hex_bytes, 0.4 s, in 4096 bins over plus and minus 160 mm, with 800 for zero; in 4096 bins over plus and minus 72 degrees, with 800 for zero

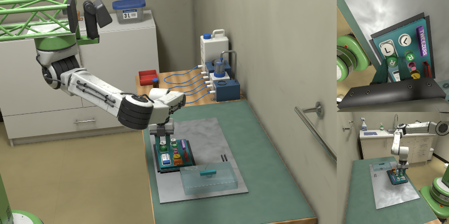R -87 1015 1583, 0 100 0, 100 0 -6, 29. Base. Camera 1861, -3 47 88, 100 7 0

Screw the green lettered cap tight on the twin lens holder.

8007EE802808802AD0BF5800800800
